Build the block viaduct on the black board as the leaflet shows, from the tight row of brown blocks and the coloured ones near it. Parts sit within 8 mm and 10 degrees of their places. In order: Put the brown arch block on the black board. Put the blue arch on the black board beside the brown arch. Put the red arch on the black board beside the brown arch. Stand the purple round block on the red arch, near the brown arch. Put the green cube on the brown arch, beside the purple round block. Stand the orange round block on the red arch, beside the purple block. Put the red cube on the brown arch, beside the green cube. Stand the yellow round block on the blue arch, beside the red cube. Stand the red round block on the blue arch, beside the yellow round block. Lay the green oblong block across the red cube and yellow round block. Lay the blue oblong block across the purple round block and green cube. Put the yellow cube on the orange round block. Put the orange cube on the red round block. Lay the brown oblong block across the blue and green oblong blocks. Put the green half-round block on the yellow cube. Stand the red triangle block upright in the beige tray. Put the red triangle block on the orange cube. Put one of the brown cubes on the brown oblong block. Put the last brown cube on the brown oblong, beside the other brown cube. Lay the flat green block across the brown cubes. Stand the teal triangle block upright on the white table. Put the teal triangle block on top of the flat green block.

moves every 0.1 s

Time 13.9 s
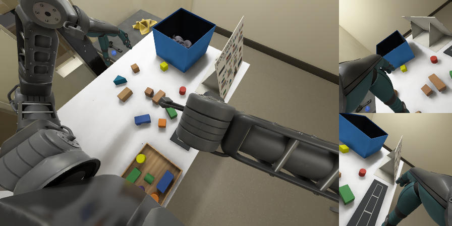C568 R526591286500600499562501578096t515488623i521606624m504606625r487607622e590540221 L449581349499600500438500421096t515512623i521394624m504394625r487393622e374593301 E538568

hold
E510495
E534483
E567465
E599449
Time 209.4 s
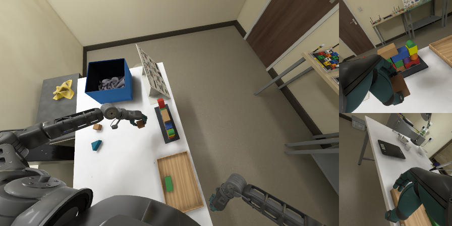C568 R559696200500600500453500412060t515509625i523584625m506585625r490540565e621590183 L447680310506598482406499466037t515480624i524428626m507428625r490457556e356595262 E517569

L544470508500502500500r500499500
L544470508t503471492i498515496m499515495
L545473508t503473493i498513497m499513496
L547477508500501500500t502476494i498512497m499512496
L549483508t502479496i499510498m499510497
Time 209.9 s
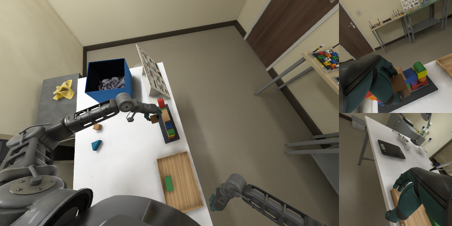C568 R559696200500600500453500412060t515509625i523584625m506585625r490540565e621590183 L473666314505598482405499468037t515481624i524428626m506428625r490457556e368608271 E517569

L550491509500501500500t502482496i499509498m499509497
L543499508t502483497i499508498m500508498
L530504506500501499500t502484497
L516506503t502481496i499509498
Lt502478495i499510498m499510497
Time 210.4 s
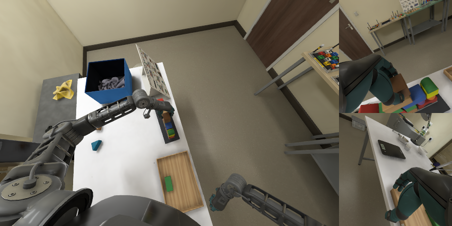C568 R559696200500600500453500412060t515509625i523584625m506585625r490540565e621590183 L490667317505598481405499469038t516481624i524428625m507428626r490457556e385618278 E517569

Lt502475494i499511497m499511496
Lt502474493i499512497m499512496
hold
L500502501t502473493i499513497m500512496
L499507504500501500500
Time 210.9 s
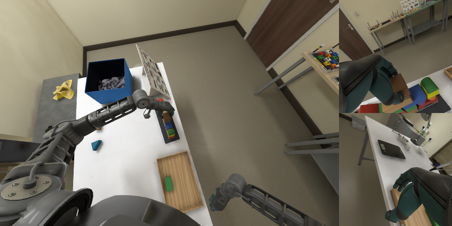C568 R559696200500600500453500412060t515509625i523584625m506585625r490540565e621590183 L490667317506598481405500469037t516481624i524428625m506428625r490457556e385619278 E517569

L499510504
L499510502t502474493
L500507500t502475494i498512498
L500503500t502476494m499511497
Li499511497
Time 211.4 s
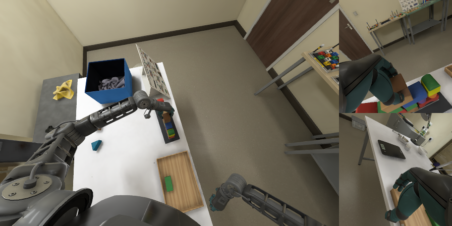C568 R559696200500600500453500412060t515509625i523584625m506585625r490540565e621590183 L489671318505598481405500470038t516481624i523428626m506428626r490457556e386620277 E517569

Lt502478495i499511497m500510497
Lt501479495i499510497
L500500500t501489498i499505499m500505498
Lt500499500i500500501m499500500
Lt500502500i500498500m499498500
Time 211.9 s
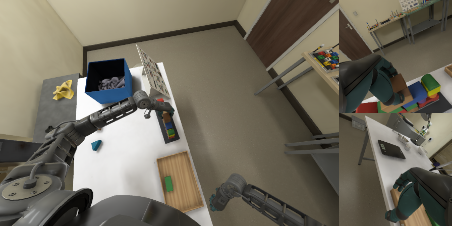C568 R559696200500600500453500412060t515509625i523584625m506585625r490540565e621590183 L489671318505598481405500470040t515482624i524427626m506427626r490457556e386620277 E517569

Lt500504500i500496500m500496500
Lt500509500i500489500m500489500r500501502
Lt500511500i500488500m500488500r500501505
Lt500507500i500492500m500492500r500501505
Lt500502500r500501505
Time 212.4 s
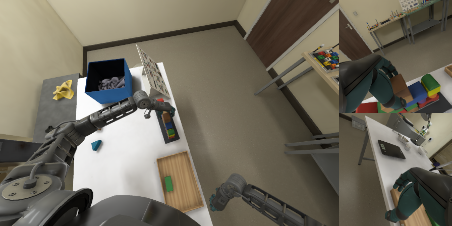C568 R559696200500600500453500412060t515509625i523584625m506585625r490540565e621590183 L489671318505598481405500470063t515493625i524415626m506415626r490458561e386620277 E517569

Lt500499500r500501505
Lr500502504
L500495500r500501503
L500485500
L494476502501499501500e491488505
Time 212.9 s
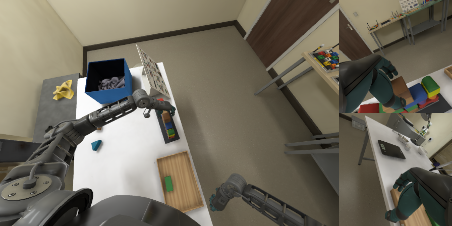C568 R559695200500600500453500412060t515509625i523584625m506585625r490540565e621590183 L489667318505598481405500470062t515492625i524415626m506415626r490460566e385619278 E517569

L483470506501496501500
L470475510502493501500
L459489513502491502500
L454497515503489502500
L452500517503489501500
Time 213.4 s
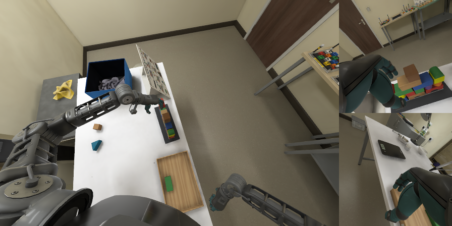C568 R559696200500600500453500412060t515509625i523584625m506585625r490540565e621590183 L470658326505599487411499455062t515492625i524415626m506415626r490460566e371608275 E517569

L451501516503489501500
L450503514503489502500
L450506509503489502500
L450510505503489502500
L451514501503489503500
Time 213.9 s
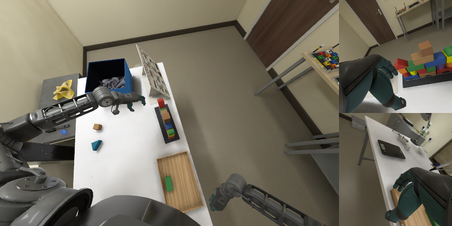C568 R559696200500600500453500412060t515509625i523584625m506585625r490540565e621590183 L442662331504600494422500437062t515492625i524415626m506415626r490460566e356589266 E517569

L452517497503487504500
L453519494502486504500
L454520491502487504500
L454521490502488504500
L455522489502489504500
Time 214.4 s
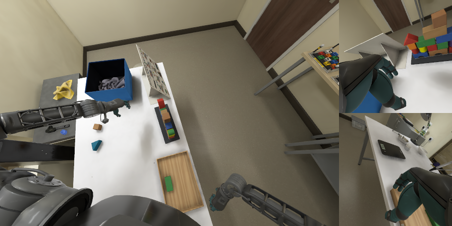C568 R559696200500600500453500412060t515509625i523584625m506585625r490540565e621590183 L419671328498600499437498422062t515492625i524415626m506415626r490460566e351566264 E517569

L455522489501489504500
L455521489501488503500
L455521490502488503500
L454522490503488504500
L454522490502489504500
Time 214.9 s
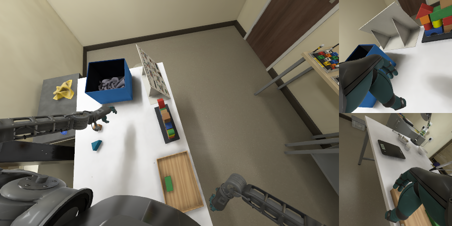C568 R559696200500600500453500412060t515509625i523584625m506585625r490540565e621590183 L390684322491600502457498410062t515492625i524415626m506415626r490460566e350561261 E517569

L455521490502489504500
L455521490502488504500
L455521490502488503500
L454521490502488504500
L454522489502489504500
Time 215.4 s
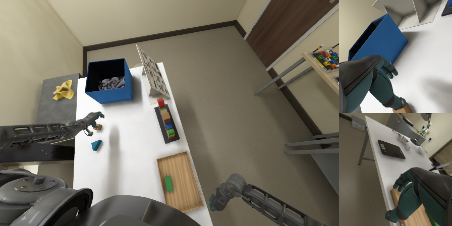C568 R559696200500600500453500412060t515509625i523584625m506585625r490540565e621590183 L365695317484599503478499402062t515492625i524415626m506415626r490460566e349565260 E517569

L458521490502489504500
L465518492502489503500
L474516494501492502500
L483516496
L491512498
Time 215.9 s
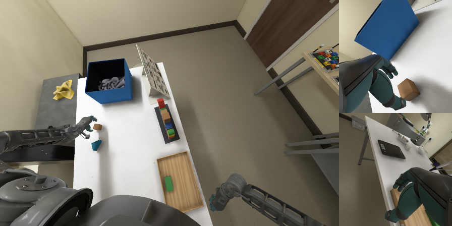C568 R559696200500600500453500412060t515509625i523584625m506585625r490540565e621590183 L350704314480598503491501400062t515492625i524415626m506415626r490460566e350572260 E517569

hold
L499501500500500501500
hold
hold
L502506502
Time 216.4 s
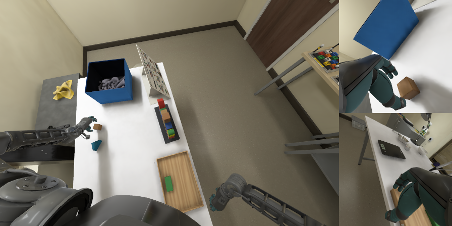C568 R559696200500600500453500412060t515509625i523584625m506585625r490540565e621590183 L349706314479598503491501400062t515492625i524415626m506415626r490460566e350573260 E517569

L503513503500501500500
L503518502
L501519500
L500517500
L500514500
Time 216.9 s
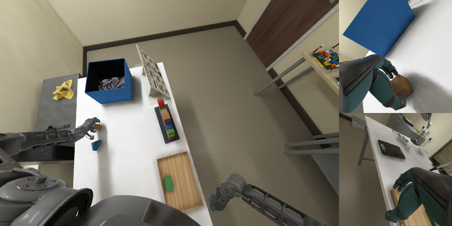C568 R559696200500600500453500412060t515509625i523584625m506585625r490540565e621590183 L350715314480598503490501401062t515492625i524415626m506415626r490460566e351582261 E517569

L500508500
hold
L500500500
hold
Lt500494500i500505500m500506500
Lt500488500i500511500m500512500
Li500511500m500512500
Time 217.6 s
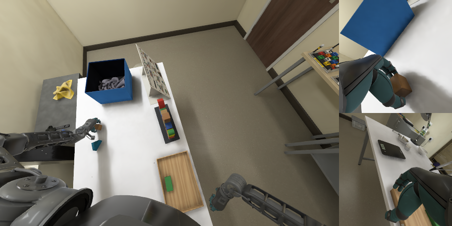C568 R559696200500600500453500412060t515509625i523584625m506585625r490540565e621590183 L350716314480598503490501401052t515487625i524420626m506420626r490460566e352584261 E517569

Lt500490500m500506500
Lt500497500i500506500
Lt501486497i499508498m500508497r500500499
Lt502470491i498516496m500517494r500500497
Lt504458483i498521493m500522491
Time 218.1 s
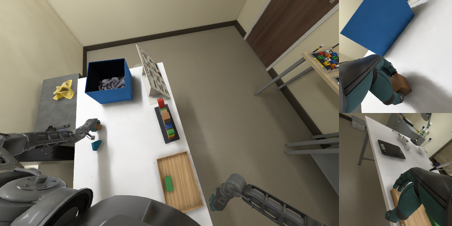C568 R559696200500600500453500412060t515509625i523584625m506585625r490540565e621590183 L350716314480598503490501401038t515480624i523427625m506427625r490459565e352584261 E517569

L500498500t504460484i498520494m499520492r500500497
L502489500i498522494m499522492r500500497
L505479501500501499500t503463487i498520495m499521493
L515475503500504500500t503468489i498518495m500518494r500500497
L528476504500508500500t502473492i498515496m500515495r500499497
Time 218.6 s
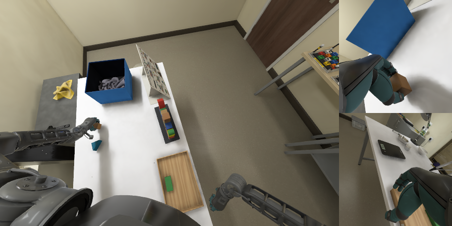C568 R559696200500600500453500412060t515509625i523584625m506585625r490540565e621590183 L353709315480598503487501401037t515479624i524428625m506428625r490459560e350577261 E517569

L540478504500510500500t501480495i499511498m499512497
L545480505500511500500t501485497i499508499m499509498r500499497
L547481506500512499500t501487498i500507499m499508498r500499498
L548481506500512499500t501488498m500507498
L548480505500512500500t501484497m500508498r500499499
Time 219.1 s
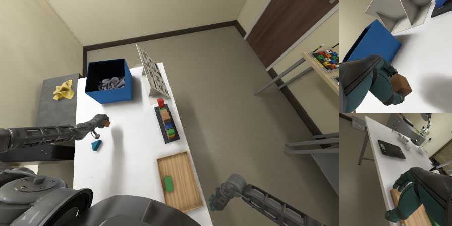C568 R559696200500600500453500412060t515509625i523584625m506585625r490540565e621590183 L378698317481598507467501406038t515481624i524428626m506428626r490458556e350571261 E517569

L548480505500512500500t501478495i499510498m500511497
L547481505500512500500t502474493i498512497m500513496
L547481506500512499500t502473493i498513497
L547480506500512499500
L547480505500512500500t502474493i499512497
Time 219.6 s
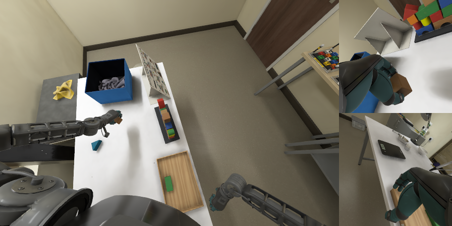C568 R559696200500600500453500412060t515509625i523584625m506585625r490540565e621590183 L404687320483598511447501415037t515481624i524428625m507428626r490457556e350571262 E517569

L548481505500512500500t502475494
L547481505500512499500
L547480506500512499500t502477494i499511497m499512496
L547480506501512500500
L548481505501512500500t502478495i499510498m499511496
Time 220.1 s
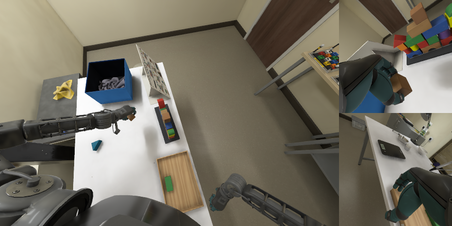C568 R559696200500600500453500412060t515509625i523584625m506585625r490540565e621590183 L430677323486598515429501429038t516481624i524428625m506428626r490457556e353578265 E517569

L547481505500512500500t502477494e511517516
L547480506500512500500t502475494i498511498m499512496
L546480507500512500500
L547481505500512500500
L547481505500512500500m500512496
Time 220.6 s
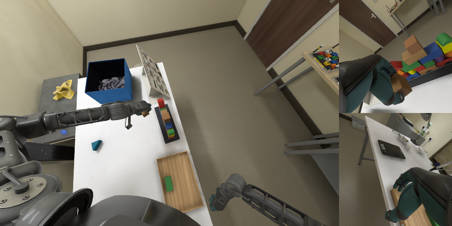C568 R559696200500600500453500412060t515509625i523584625m506585625r490540565e621590183 L456666326490598517415501447038t516480624i523428625m505428625r490457556e361589275 E517569

L547481505500512500500
L546481505501512499500t501476494
L541483505501512499500
L534486504500511500500
L526492503500507500500
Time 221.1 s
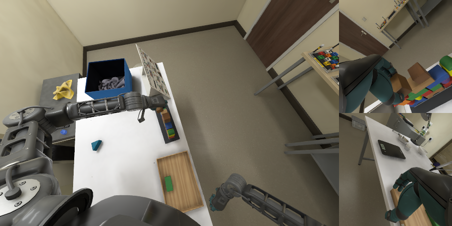C568 R559696200500600500453500412060t515509625i523584625m506585625r490540565e621590183 L480657328494598519406501467038t516481624i523428625m506428625r490457556e374596287 E517569

L519499502
L510502501e508502506
hold
hold
hold
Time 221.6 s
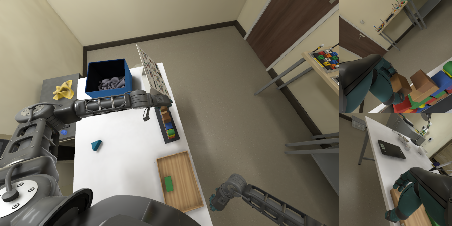C568 R559696200500600500453500412060t515509625i523584625m506585625r490540565e621590183 L485657329495598520405501469038t516481624i523428625m506428625r490457556e378598290 E517569

hold
hold
L501508502500502500500
L502517503500503500500
L501523501
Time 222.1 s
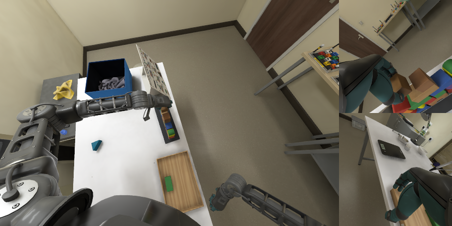C568 R559696200500600500453500412060t515509625i523584625m506585625r490540565e621590183 L486661330495598520404501471038t516481624i523428625m506428625r490457556e379599290 E517569

L500524500
L500520499
L501514499
L501509499
L500508499
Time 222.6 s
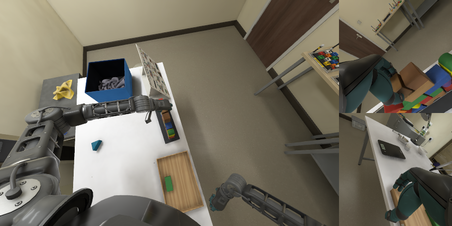C568 R559696200500600500453500412060t515509625i523584625m506585625r490540565e621590183 L486670329495598520404501472038t516481624i523428625m506428625r490457556e381603289 E517569

L500505499t500476494
hold
hold
R491502502500497500500t500488500i500512500m500512500 Lt500488498i500506499m500506498
R480504504500494500500t500479499i500519500m500521500 Lt501500500i500500501m500501500
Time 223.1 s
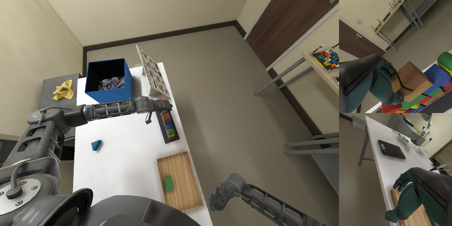C568 R558696201500600500454500411065t515507625i523587626m506587625r490540565e620591184 L486671329495598520404501472038t515481624i523428625m506428625r490457556e381603289 E517569

R466506506500490500500 Lt501502500i500498500m500498500
R457507507500487500500i500508499 Lt501504500i500496500m500496500
R452508508500486500500i500503499 Lt500509500i500489499m500489500r500501502
R450508509500486500500e472543536 L500498500t500510500i500489500m500489500r500501505
R450508509500486500500 L500490500t500506500i500493500r500501505
